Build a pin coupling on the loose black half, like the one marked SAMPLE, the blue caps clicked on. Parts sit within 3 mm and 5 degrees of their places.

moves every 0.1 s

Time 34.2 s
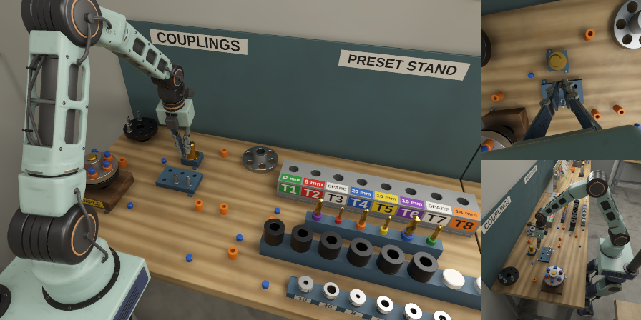C541 R450671464502599513599500483010e426545391

R471495541
R471496541
R471498541
R471499541
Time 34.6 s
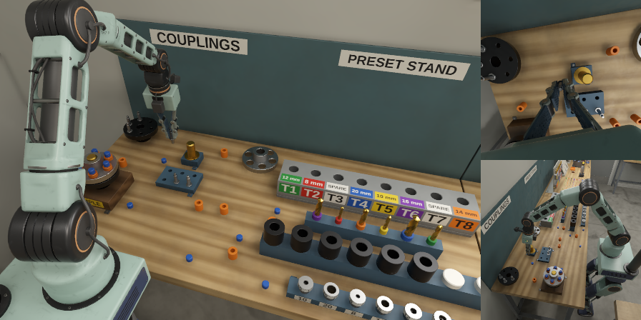C541 R437669482502599513599500483010e420552400

R471499541
R471499541
R471500541
R471501541
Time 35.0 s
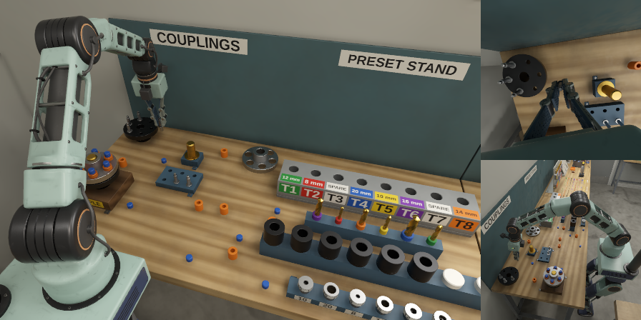C541 R424669500502599512599500483010e415564411

R473502539
R475503536
R479504530
R483504524
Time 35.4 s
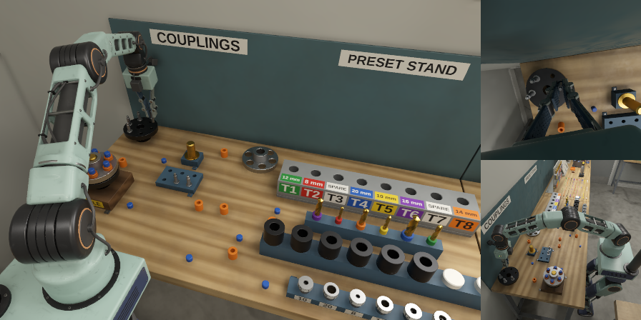C541 R414670514502599512599500483010e411581421

R490505516
R495505509
R498503504
hold
